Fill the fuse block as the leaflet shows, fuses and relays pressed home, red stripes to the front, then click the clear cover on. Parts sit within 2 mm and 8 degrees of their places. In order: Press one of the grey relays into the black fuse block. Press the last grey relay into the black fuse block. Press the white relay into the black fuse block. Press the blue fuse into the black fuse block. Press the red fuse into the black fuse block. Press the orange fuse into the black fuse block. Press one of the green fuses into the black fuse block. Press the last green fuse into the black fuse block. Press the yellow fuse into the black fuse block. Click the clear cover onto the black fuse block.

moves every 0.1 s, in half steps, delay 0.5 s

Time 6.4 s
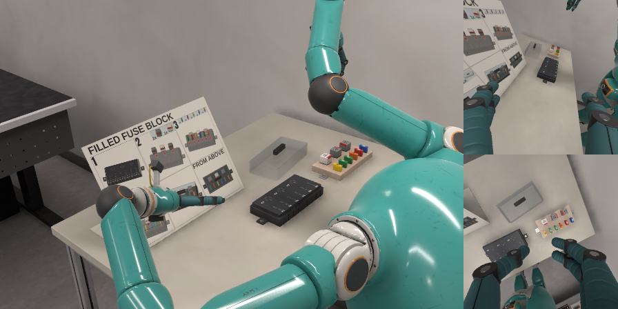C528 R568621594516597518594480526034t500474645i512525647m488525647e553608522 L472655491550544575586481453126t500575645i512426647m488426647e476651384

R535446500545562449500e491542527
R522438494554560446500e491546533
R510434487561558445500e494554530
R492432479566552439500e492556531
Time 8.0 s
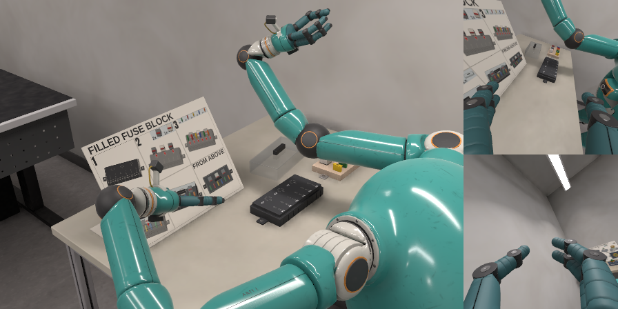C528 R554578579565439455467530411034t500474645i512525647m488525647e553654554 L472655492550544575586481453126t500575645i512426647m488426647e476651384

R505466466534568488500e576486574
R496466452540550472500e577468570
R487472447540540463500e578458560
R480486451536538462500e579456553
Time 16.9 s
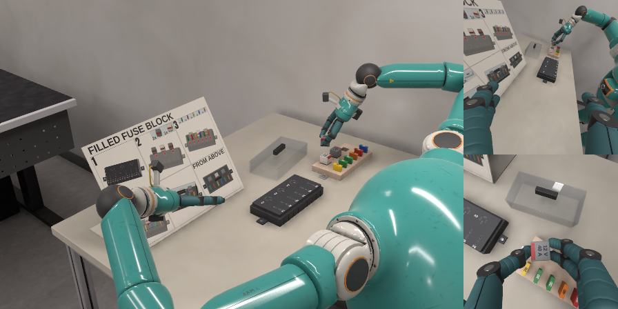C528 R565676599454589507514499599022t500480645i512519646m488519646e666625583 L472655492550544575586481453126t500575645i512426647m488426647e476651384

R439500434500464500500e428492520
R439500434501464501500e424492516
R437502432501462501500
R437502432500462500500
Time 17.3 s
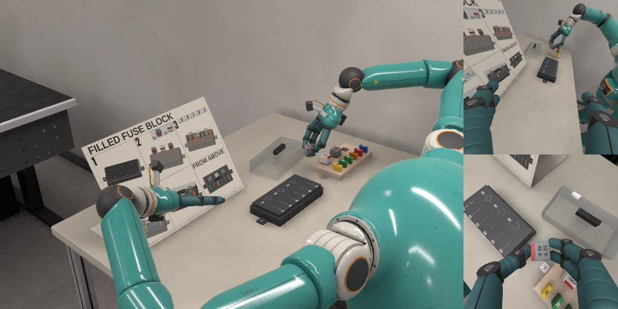C528 R550676581455589492480499598022t500480645i512519646m488519646e653622588 L472655492550544574586481453126t500575645i512426647m488426647e476650384

R437506432500464500500
R440512435500464500500
R446522441500466500500e419506498
R453530450499468501500
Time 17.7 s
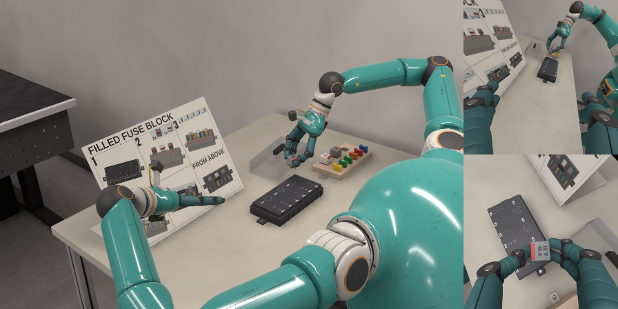C528 R536676566459589480453498588022t500480645i512519646m488519646e636621592 L472655492550544575586481453126t500575645i512426647m488426647e476651384

R472532471500480503500
R490530490501490501500
R499518499500496500500
hold
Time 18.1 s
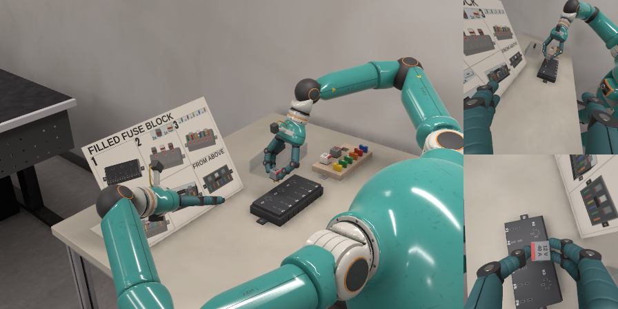C528 R524679554465589471433498574022t500480645i512519646m488519646e616622593 L472655492550544575586481453126t500575645i512426647m488426647e476651384

hold
hold
R503500497499502501500
R504502496497502500500
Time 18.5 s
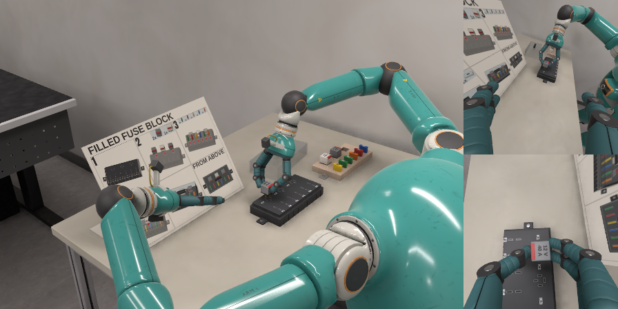C528 R521685550468589467426498567022t500480645i512519646m488519646e610626593 L472655492550544575586481453126t500575645i512426647m488426647e476651384

R503504497
R501506499
R501510499
R500512500
R500508500
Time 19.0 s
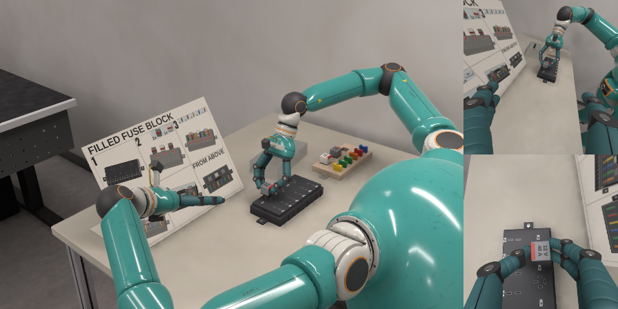C528 R521685549467588467426498568022t500480645i512519646m488519646e610626594 L472655492550544575586481453126t500575645i512426647m488426647e476651384

hold
hold
R500510500
R500516500
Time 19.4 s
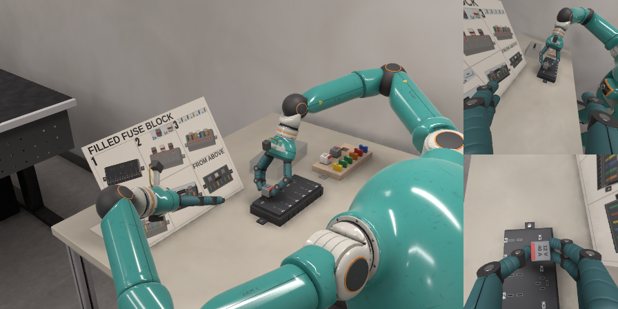C528 R521687549467588466426499568022t500480645i512519646m488519646e610627594 L472655492550544575586481453126t500575645i512426647m488426647e476651384

R500520500
R500522500
R501520501
hold
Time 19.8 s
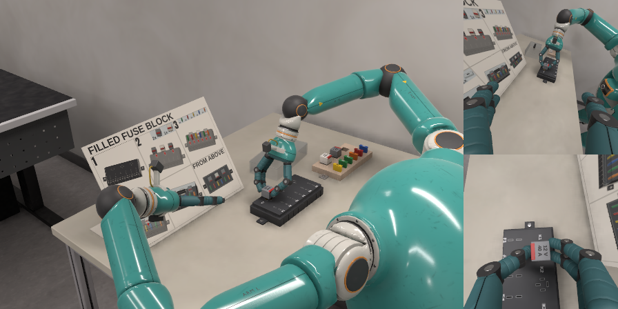C528 R521687549467588466426499568022t500480645i512519646m488519646e610627594 L472655491550544575586481453126t500575645i512426647m488426647e476651384

R500504500t500521491i500483494m500484494
R500496500
R500494500
hold
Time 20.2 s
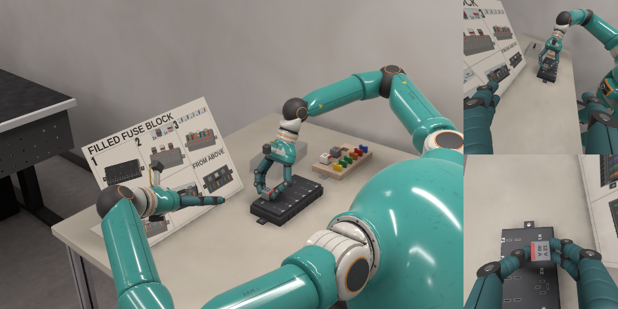C528 R521689549467588466426498568022t500480645i512519646m488519646e610628594 L472655491550544575586481453126t500575645i512426647m488426647e476651384

hold
Rt500511496i500491497m500491497
Rt500499500i500499500m500499500
Rt500499500i500501500m500501500
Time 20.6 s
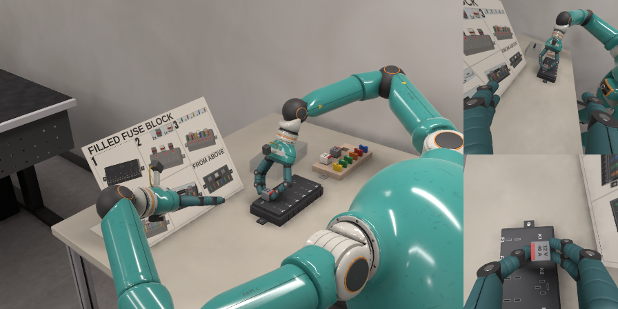C528 R521689549468588466426499568022t500480645i512519646m488519646e610628594 L472655492550544575586481453126t500575645i512426647m488426647e476651384

Rt500498500i500503500m500503500
Rt500499500
hold
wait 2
R500492500
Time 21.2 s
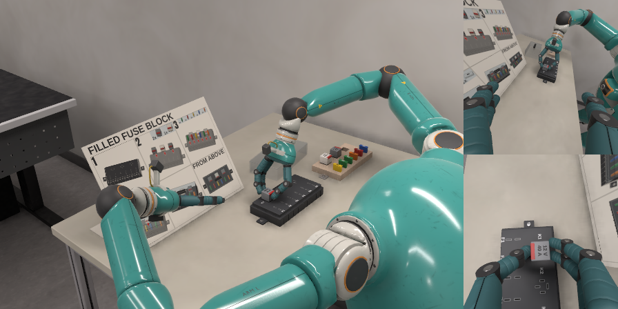C528 R521689549467588466426499568026t500477645i512521647m488521647e610628594 L472655492550544575586481453126t500575645i512426647m488426647e476651384

R500472500
R507462507500506500500t500498500i500503500m500502500e517476497
R520468519501516499500m500503500
R532478533503526497500t500497500
R542484548503532497500
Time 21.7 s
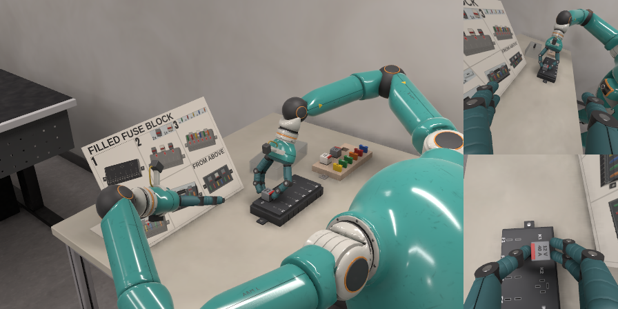C528 R521687549467588466426499568029t500477645i512523647m488523646e610627594 L472655492550544575586481453126t500575645i512426647m488426647e476651384

R548490554503536497500
R550496555503538494500
R550498555503536494500e561490494
R551498557503536494500e561490491
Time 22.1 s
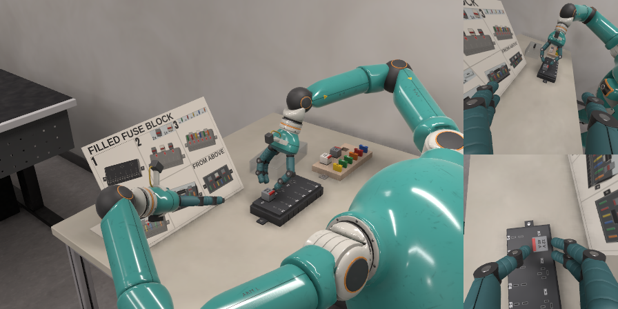C528 R525681553465589471435499576033t500475645i512525647m488525647e617623594 L472655491550544575586481453126t500575645i512426647m488426647e476651384

R550498555501536496500e556494490
R548500554500536494500
R548500557500538494500
R550500558501538493500
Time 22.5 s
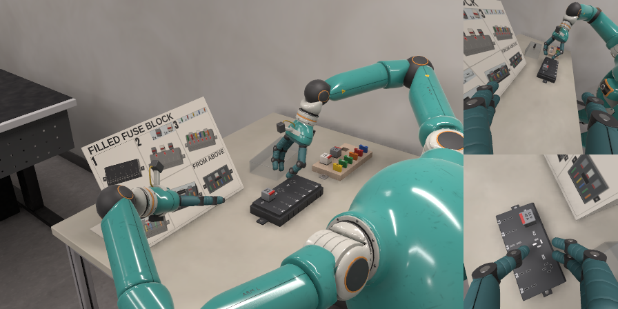C528 R536679566461591484458499591035t500473645i512525647m488525647e631621593 L472655492550544575586481453126t500575645i512426647m488426647e476651384

R550500555501536493500
R548500554500536494500
R547500555500536494500
R547500555500536494500
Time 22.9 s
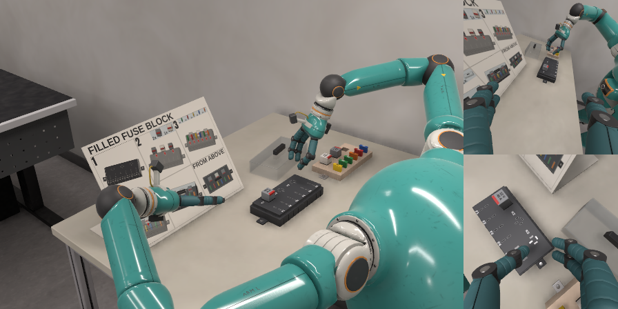C528 R547679578462592495486499599035t500473645i512525647m488525647e644620591 L472655491550544575586481453126t500575645i512426647m488426647e476651384

R548500557498536496500
R550500558498538496500
R550504555498538496500
R547506555497536494500
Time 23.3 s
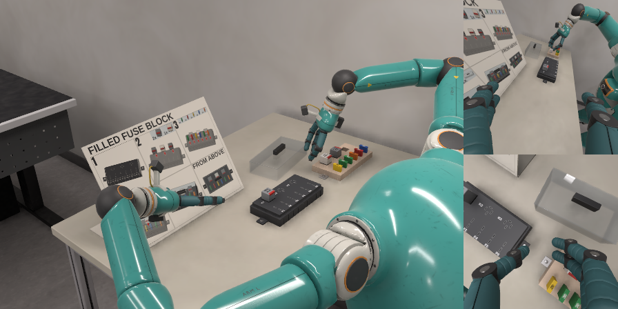C528 R558679591466594505514499599035t500473645i512525647m488525647e653622588 L472655491550544575586481453126t500575645i512426647m488426647e476651384

R547512555497536494500
R544520553498536496500
R534526540498530496500
R519530524498520496500
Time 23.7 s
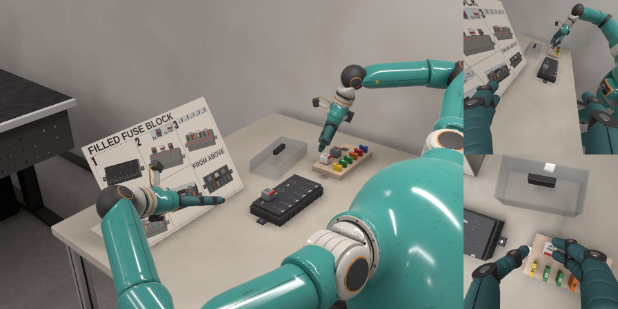C528 R569680603472595513541500591035t500473645i512525647m488525647e660624585 L472655491550544575586481453126t500575645i512426647m488426647e476651384

R507524510500510497500
R501510501500504500500
hold
hold
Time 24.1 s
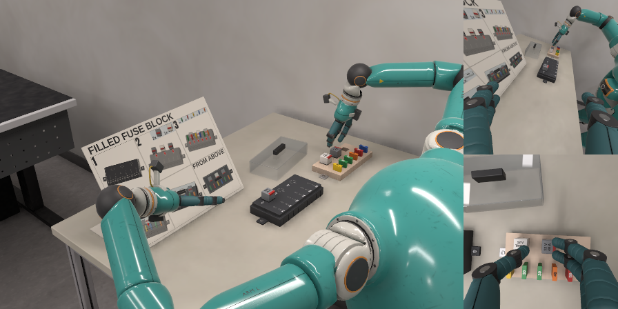C528 R579684615479596517563500577035t500473645i512525647m488525647e663625584 L472655492550544575586481453126t500575645i512426647m488426647e476651384

hold
R500510500
R501520499
R501522499
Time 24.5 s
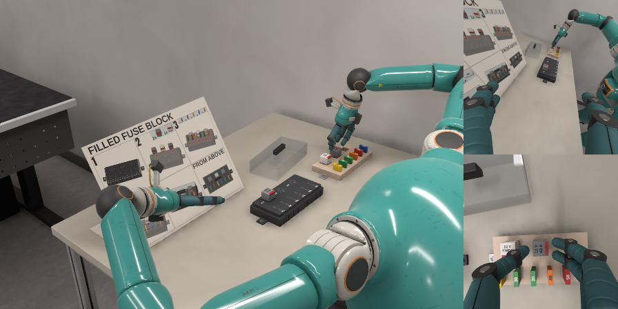C528 R580687616481597517567500574035t500473645i512525647m488525647e663625584 L472655491550544575586481453126t500575645i512426647m488426647e476651384

R500518500
R500514500
R500510500
hold
hold
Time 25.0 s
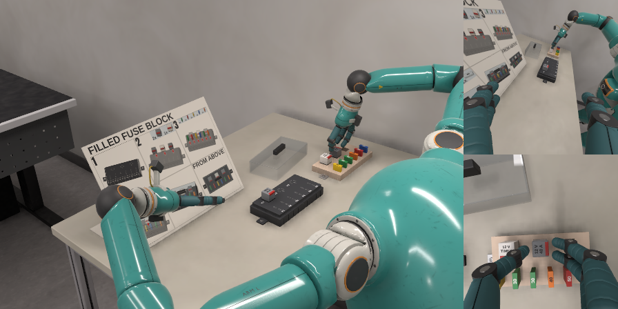C528 R580689616481597518567500574035t500473645i512525647m488525647e663626585 L472655492550544575586481453126t500575645i512426647m488426647e476651384

Rt500503500i500496500m500496500
Rt500504500i500495500m500495500
Rt500504500i500495500
Rt500504500i500495500m500495500
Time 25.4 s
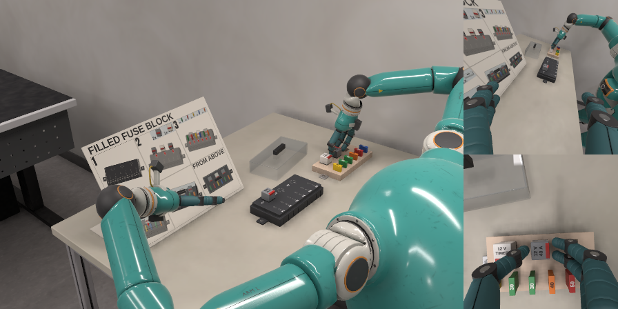C528 R580692616481597518567500574035t500473645i512525647m488525647e663626585 L472655492550544575586481453126t500575645i512426647m488426647e476651384

Rt500504500i500496500m500496500
Rt500503499i500497499m500498499
Rt500511496i500491497m500492497
Rt500519492i500485494m500486494
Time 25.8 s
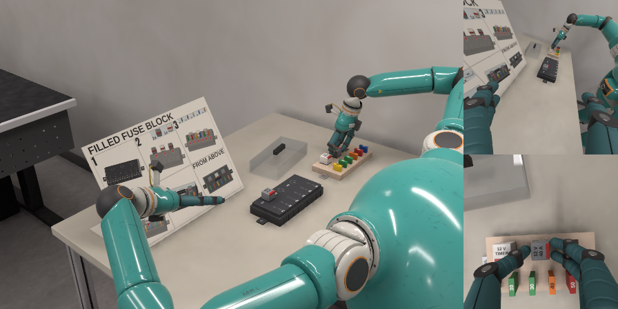C528 R580692616481597518567500574026t500477645i512521647m488521647e663626585 L472655492550544575586481453126t500575645i512426647m488426647e476651384

R500498500t500521491i500484494m500484494
R500484500t500521491i500483494m500484494
R499466499500504500500
R497458494500514500500
R493456490500526500500
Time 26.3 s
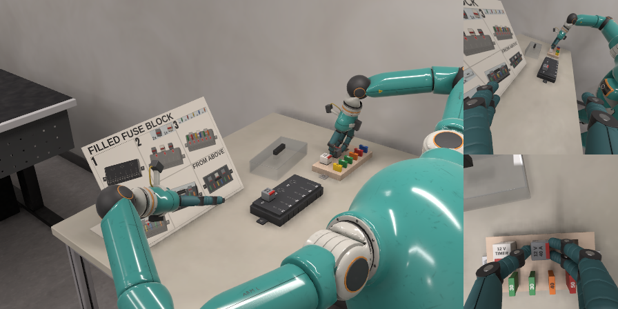C528 R580692616481597518567500574023t500479645i512519646m488519646e663626585 L472655492550544575586481453126t500575645i512426647m488426647e476651384

R484456482500532500500e479482505
R475458474500534500500
R469464465500538500500
R466476460500538500500
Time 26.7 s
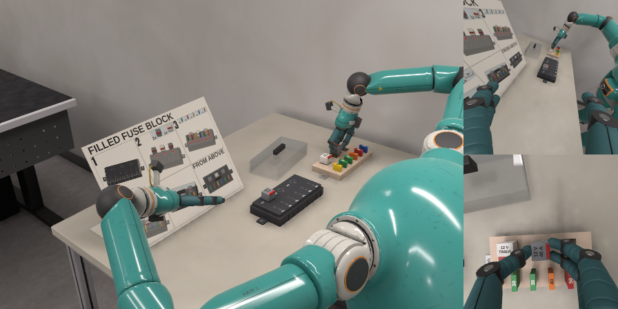C528 R580687615481596518569500572022t500480644i512519646m488519646e663625585 L472655492550544575586481453126t500575645i512426647m488426647e476651384

R462482459500538500500
R461488457500538500500
R462492456500536500500
R461494454499536501500
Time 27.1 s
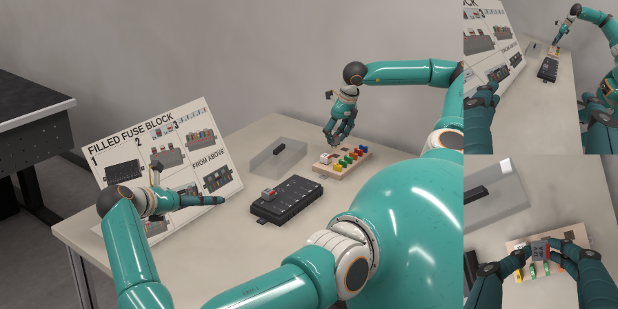C528 R576678611486597522585500553022t500480644i512519646m488519646e657622586 L472655491550544575586481453126t500575645i512426647m488426647e476651384

R459498456499538501500e435478505
R461500457500538500500
R459498456500538500500
R461500454499536501500
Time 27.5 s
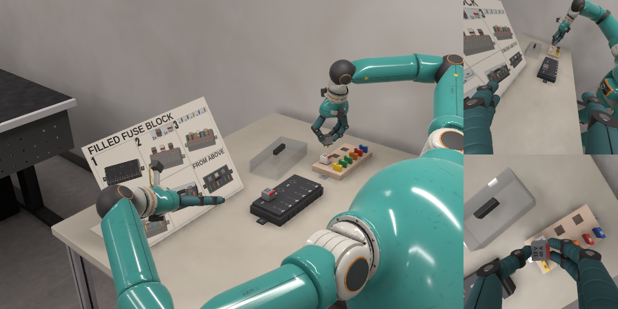C528 R568674602494596525596499527022t500480644i512519646m488519646e645618590 L472655492550544575586481453126t500575645i512426647m488426647e476651384

R462502456499536501500
R461502457499538499500
R461504457500538500500
R461508457500536500500e436488486
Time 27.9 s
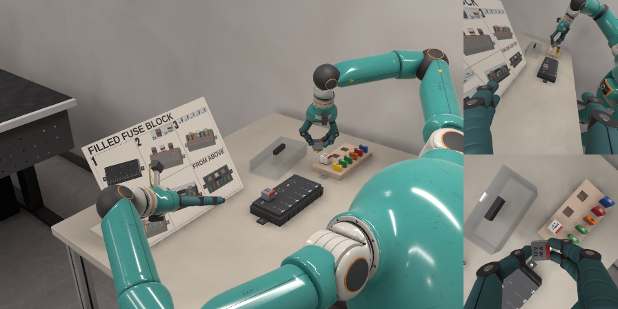C528 R559674592501596526600499498022t500480644i512519646m488519646e630614590 L472655492550544575586481453126t500575645i512426647m488426647e476651384

R461510457499536501500e436490483
R462514459499538501500e439496483
R469524465500536500500
R475532471500532500500
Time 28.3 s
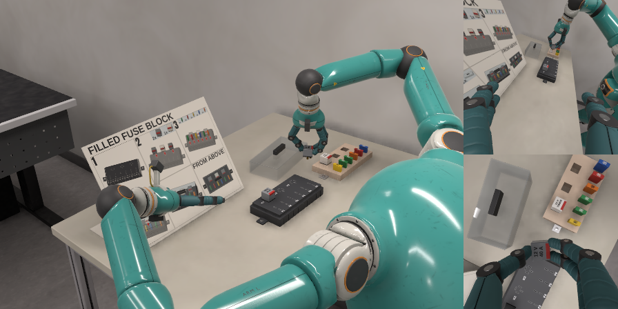C528 R551674582509597524595499470022t500480644i512519646m488519646e615612589 L472655492550544575586481453126t500575645i512426647m488426647e476651384

R487532485499520501500
R496526496499510501500
R500514500
R500504500
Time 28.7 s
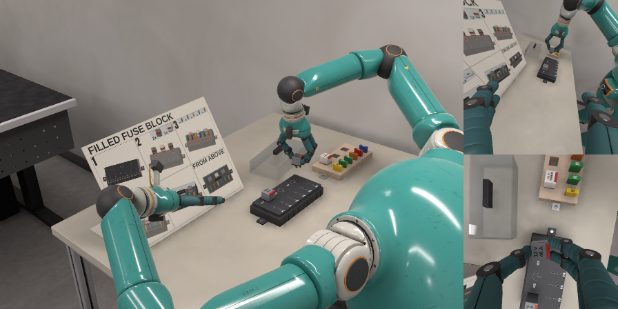C528 R542677573515597521583499444022t500480644i512519646m488519646e602611586 L472655491550544575586481453126t500575645i512426647m488426647e476651384

hold
hold
R501504501501502499500
R501508501503504497500
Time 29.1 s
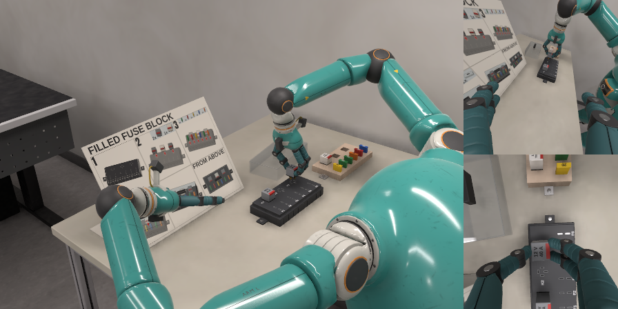C528 R540683570518597518574498433022t500480644i512519646m488519646e598613586 L472655492550544575586481453126t500575645i512426647m488426647e476651384

R500508500
R500508500
R501510499
R501510499
R500506500
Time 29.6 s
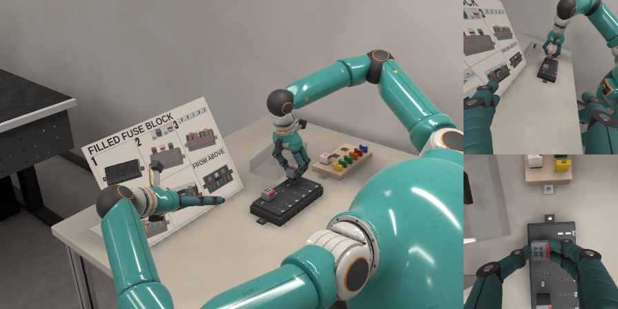C528 R540685570519596519574498432022t500480644i512519646m488519646e597614586 L472655492550544575586481453126t500575645i512426647m488426647e476651384

R500504500
hold
hold
R500510500
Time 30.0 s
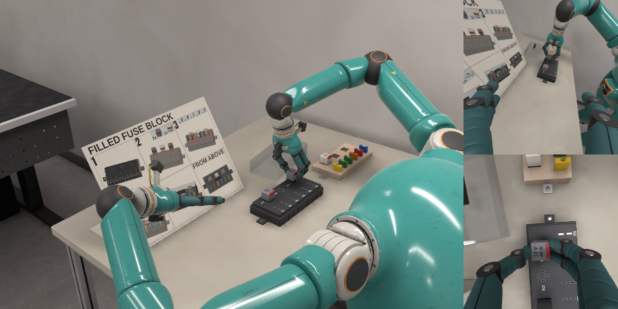C528 R540686570520596519573498432022t500480644i512519646m488519646e597614586 L472655492550544575586481453126t500575645i512426647m488426647e476651384

R500516500
R499520501
R499522501500500500500
R501520501
R500512500
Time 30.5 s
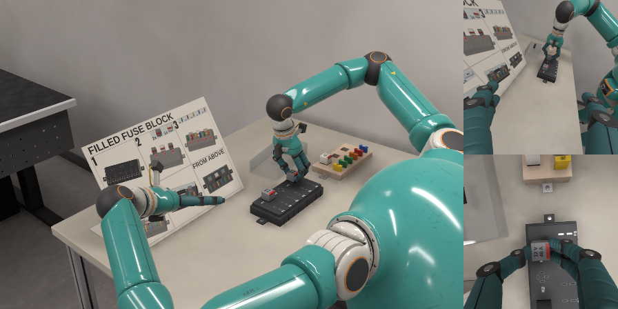C528 R540687570519596519573499432022t500480644i512519646m488519646e597615586 L472655491550544575586481453126t500575645i512426647m488426647e476651384

R500504500
R500496500
R500496500
hold
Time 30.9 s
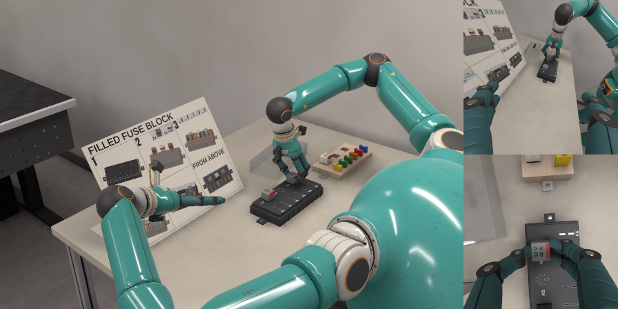C528 R540689570519596519573499432022t500480644i512519646m488519646e596616586 L473655491550544575586481453126t500575645i512426647m488426647e476651384

hold
Rt500511497i500491497m500492498
Rt500501500i500499500m500499500
Rt500499500i500501500m500501500
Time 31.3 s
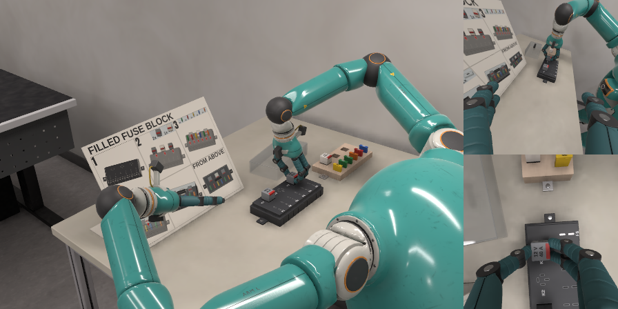C528 R540688570520596519573498432022t500480644i512519646m488519646e596616586 L472655492550544575586481453126t500575645i512426647m488426647e476651384

Rt500498500i500503500m500502500
Rt500499499
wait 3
R500492500
R500478500
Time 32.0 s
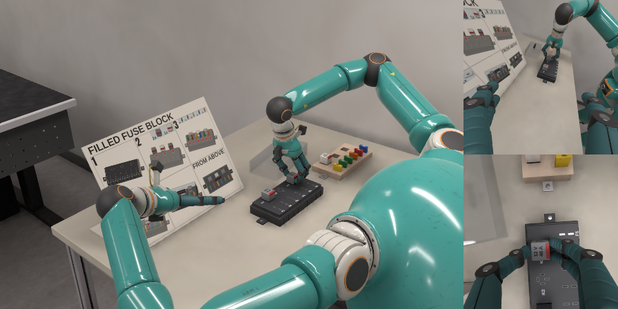C528 R540688570519596519573499432028t500477644i512522646m488522646e596615586 L472655492550544575586481453126t500575645i512426647m488426647e476651384

R510466512t500498500i500501500m500502500
R529462533499500501500t500499500e545482507
R544470553497500503500t500498501i500503500m500503500e570488516
R556484566497500503500e580500520
R561494572497498503500t500498501m500502500
R563498573497498503500
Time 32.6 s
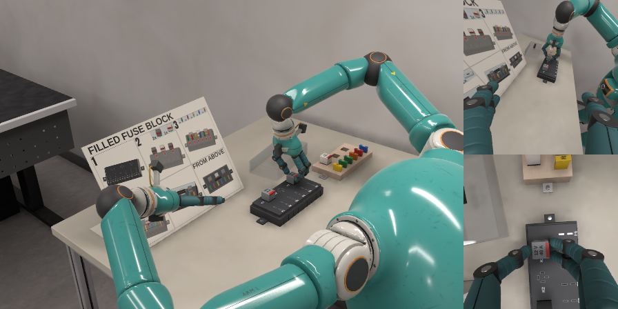C528 R540685570519596519573499432028t500477644i512522646m488522646e598614586 L472655491550544575586481453126t500575645i512426647m488426647e476651384

R560502573
R560508573497500503500
R554516565
R545524554499500501500
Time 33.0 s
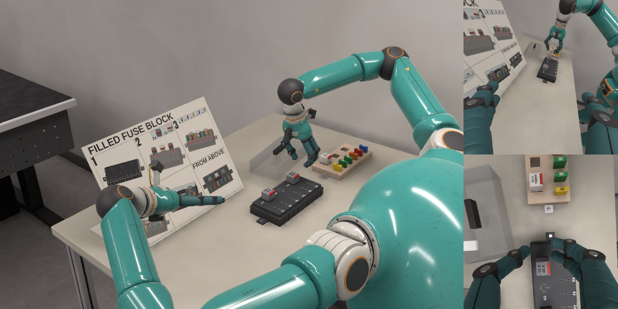C528 R551679582517597517574499432033t500474645i512525646m488524646e615613590 L472655492550544575586481453126t500575645i512426647m488426647e476651384

R529528536499498501500
R513526515e514504500
R504520504
hold
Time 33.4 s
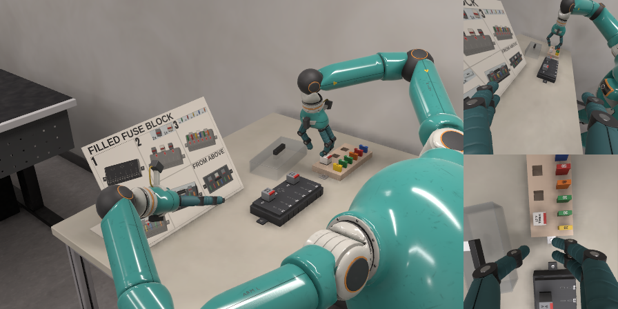C528 R564681598514598515574500433034t500474645i512525647m488525646e632617592 L472655491550544575586481453126t500575645i512426647m488426647e476651384

R500504500
hold
R500500500
R500504500
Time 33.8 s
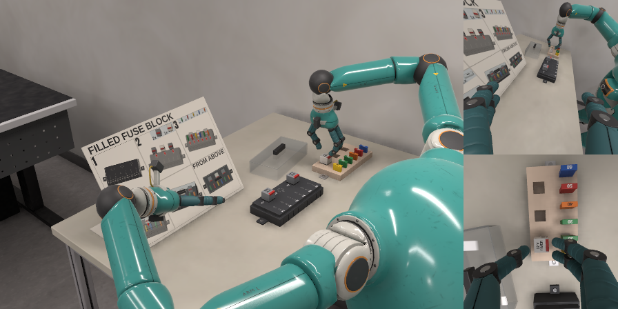C528 R570686605513598514575500433034t500474645i512525647m488525646e636619592 L472655492550544575586481453126t500575645i512426647m488426647e476651384

R501514499499502501500
R501520499
R500520500
R500516500
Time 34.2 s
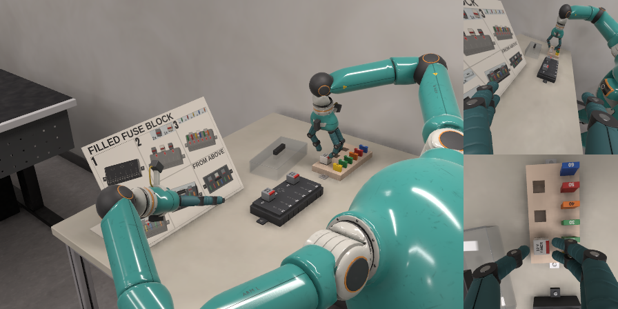C528 R570687605513598515575500433034t500474645i512525647m488525646e636619592 L472655492550544575586481453126t500575645i512426647m488426647e476651384

R500512500
R500506500
hold
hold
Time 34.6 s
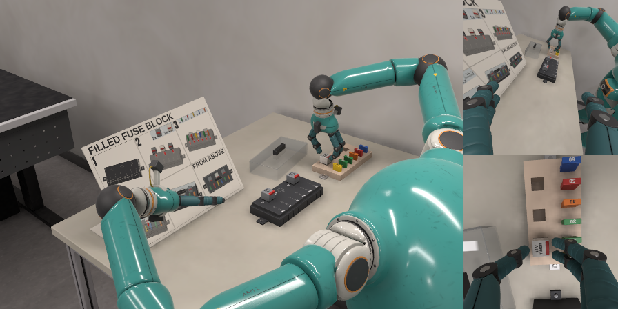C528 R570690605513598514574500433034t500474645i512525647m488525646e636621592 L472655492550544575586481453126t500575645i512426647m488426647e476651384

Rt500505500i500495500m500496500
hold
Rt500505500i500495500m500496500
Rt500505500i500495500m500496500
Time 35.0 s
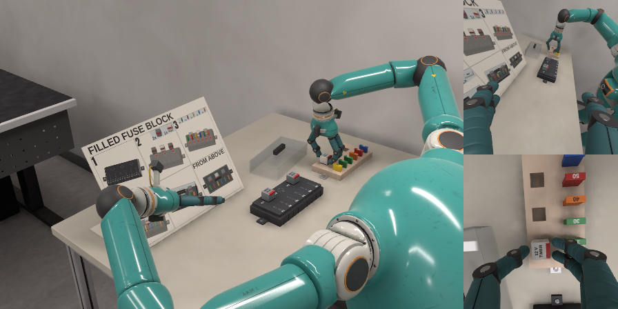C528 R570692605513598514574500433034t500474645i512525647m488525646e636621593 L472655492550544575586481453126t500575645i512426647m488426647e476651384

Rt500501500i500499500m500496500
Rt500501500m500499500
Rt500509497i500493498m500494498
Rt500517493i500487495m500489496
Rt500521491i500484494m500486495
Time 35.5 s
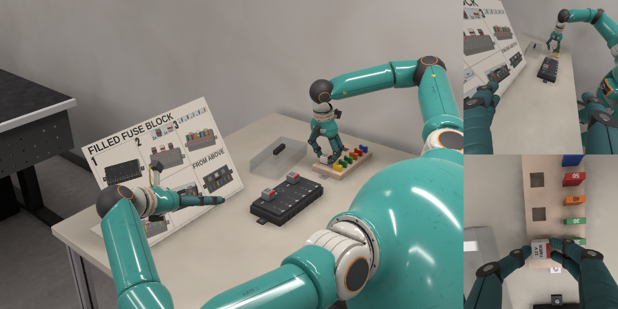C528 R570692605513598514574500433026t500478646i512521647m488522646e636621593 L472655492550544575586481453126t500575645i512426647m488426647e476651384

Rt500519492
R500490500m500485495
R500472500
R493450490
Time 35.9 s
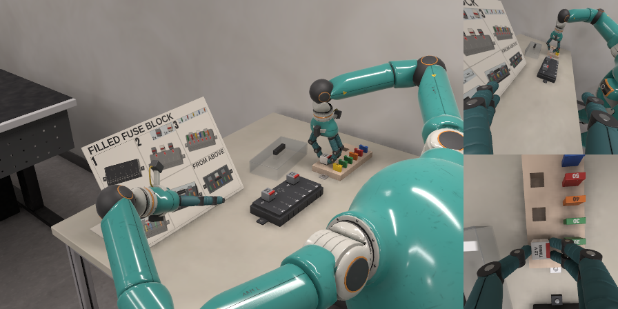C528 R570692605513598514574500433024t500479646i512520647m488520646e636621593 L472655492550544575586481453126t500575645i512426647m488426647e476651384

R479432475
R462434456
R444452436e445466492
R436472425499500499500
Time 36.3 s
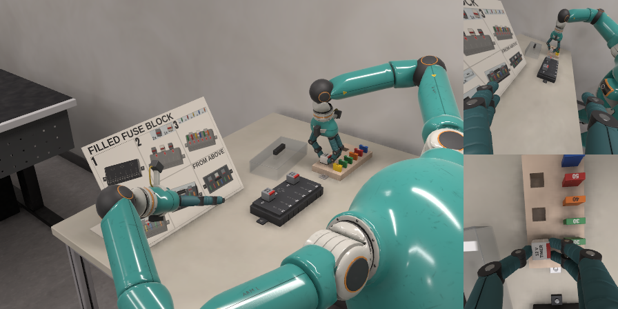C528 R570691605513598514574500433022t500480645i512520646m488520646e636621592 L472655492550544575586481453126t500575645i512426647m488426647e476651384

R431484418
R431494418
R430498420
R430504417e413486476
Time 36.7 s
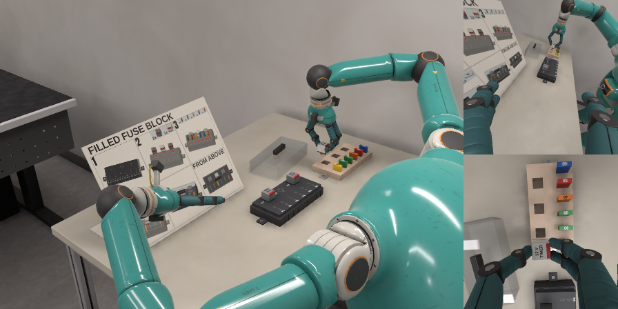C528 R562676595513598514574500433022t500480645i512520646m488520646e629615591 L472655492550544575586481453126t500575645i512426647m488426647e476651384

R431510418500498500500e413488470
R437518427e420498471
R447530439e431510476
R465536459e453514486
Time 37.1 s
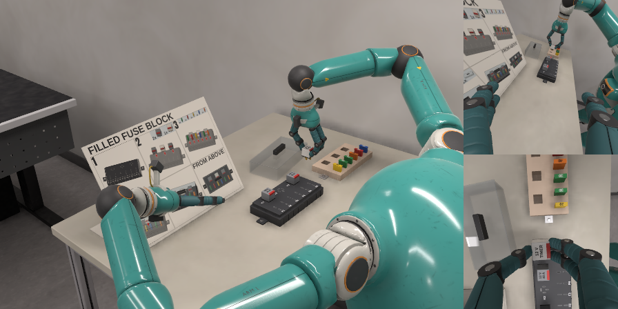C528 R549674580513598514574499433022t500480645i512520646m488520646e611611588 L472655492550544574586481453126t500575645i512426647m488426647e476650384

R482536481e474514495
R496526496e493510502
Re501502501
R500502500
